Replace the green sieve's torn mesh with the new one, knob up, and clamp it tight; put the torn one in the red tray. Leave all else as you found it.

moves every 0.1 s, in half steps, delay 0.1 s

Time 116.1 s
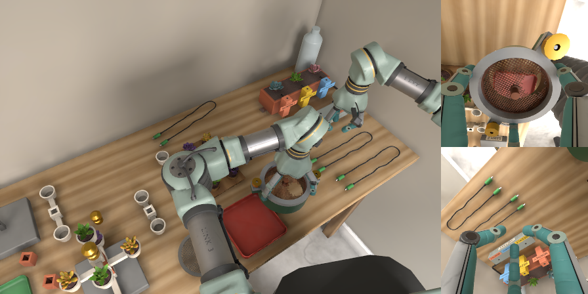C553 R594683410499600500418500558033t500475647i521512646m479512646e643630358 L550692363500600500594500465137t500578647i565461647m436461648e486643334

Lt503480504 B503490508
Lt503480504i464518503 B503490508
Lt503480504 B503490507
Lt503480504 B503491507
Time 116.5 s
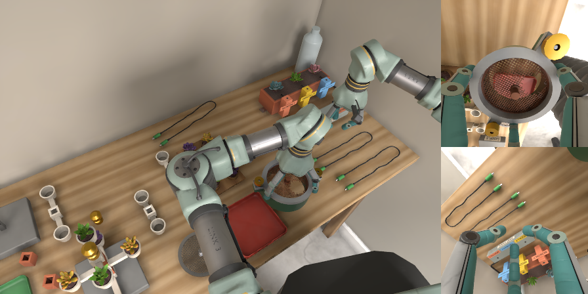C553 R594683412499600500417500556033t500475647i521512646m479512646e645630362 L551692365500600500594500467137t500578647i565461647m435461648e488643334

Lt503480504 B503492506
Lt503480504 B502493505
Lt503480504 B501494504
Lt503480504 B501495504
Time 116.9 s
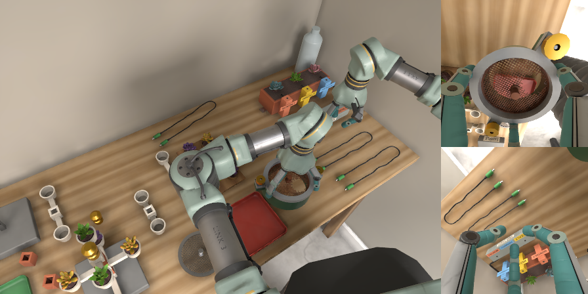C553 R595683414499600500416500555033t500475647i521512646m479512646e646630365 L553692366500600500595500468137t500578647i565461647m435461648e490643335

Lt503480504
Lt503480504 B501498501
Lt503480504
Lt503480504 B501498501
